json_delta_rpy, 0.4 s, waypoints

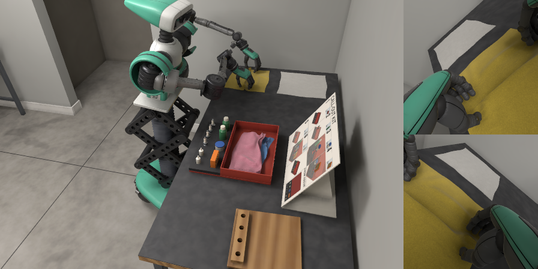R 393 257 16, 4 8 -100, 99 10 5, 34, tips 15 22 125, 21 72 125, 4 72 125, -13 72 122, -28 75 109. L 401 448 16, 2 -10 -99, -97 23 -5, 32, tips 15 -24 125, 21 -71 125, 4 -70 125, -12 -71 122, -28 -73 109. Base. Camera 645 -1361 975, -24 74 -63, 96 27 -5

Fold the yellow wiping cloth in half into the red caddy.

{"right": {"position": {"x": 3.0, "y": 0.4, "z": -2.2}, "rotation": {"roll": -0.3, "pitch": -0.4, "yaw": 0.0}, "grip": 0.29, "thumb": {"thumb_x": -0.2, "thumb_y": 5.2, "thumb_z": -0.6}, "index": {"index_x": 0.0, "index_y": -2.1, "index_z": 0.0}, "middle": {"middle_x": 0.0, "middle_y": -2.0, "middle_z": 0.0}, "ring": {"ring_x": 0.0, "ring_y": -6.4, "ring_z": 0.0}, "little": {"little_x": -0.1, "little_y": -6.3, "little_z": 0.0}}, "left": {"position": {"x": 2.0, "y": -0.4, "z": -2.4}, "rotation": {"roll": -0.1, "pitch": -0.1, "yaw": 0.0}, "grip": 0.29, "thumb": {"thumb_x": -0.1, "thumb_y": -3.3, "thumb_z": 0.0}, "index": {"index_x": 0.0, "index_y": 2.0, "index_z": 0.0}, "middle": {"middle_x": 0.1, "middle_y": 0.2, "middle_z": -0.5}, "ring": {"ring_x": 0.0, "ring_y": 5.6, "ring_z": 0.0}, "little": {"little_x": -0.1, "little_y": 5.6, "little_z": 0.0}}}
